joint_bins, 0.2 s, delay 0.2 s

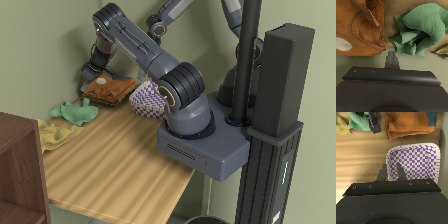R joints -23 38 2 111 -44 31 40, 456 -39 180, 25 8 -96, 34 -94 1, 26. L joints -9 70 8 68 -73 42 -97, 682 83 87, 47 17 -87, -34 94 0, 0. Torso joints 552. Base. Camera -640 1093 866, 57 -67 -48, -75 -66 3

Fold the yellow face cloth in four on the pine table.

128 128 128 128 128 128 128 60 128 126 128 130 129 129 127 0 128 128 128 128
